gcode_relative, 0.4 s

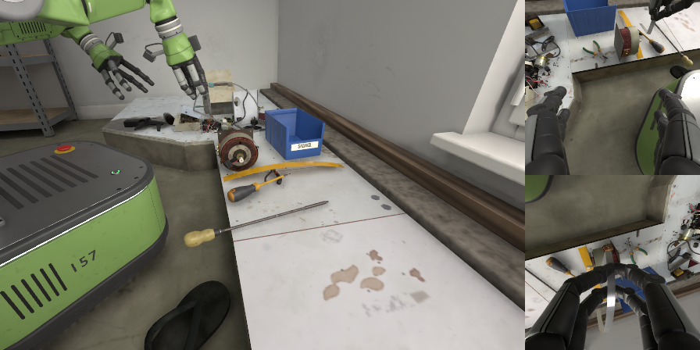R 410 -151 249, 34 -7 -94, 78 58 23, 0, tips 19 -2 145, 18 7 145, -18 5 145, -18 -4 145. L 385 104 244, 29 -59 -76, -87 -49 5, 126, tips 18 74 147, 18 -74 147, -18 -74 147, -18 74 147. Camera -90 -677 374, 74 47 -48, 53 -85 -1

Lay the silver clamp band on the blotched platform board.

T1 G91 G1 X29.7 Y-74.5 Z-4.5 A3.3 B0.2 C-15.8 S0.0
T1 M100 (thumb) 0.0 2.0 -3.0
T1 M100 (index) 0.0 -3.0 -4.0
T1 M100 (middle) 0.0 -3.0 -4.0
T1 M100 (ring) 0.0 3.0 -4.0
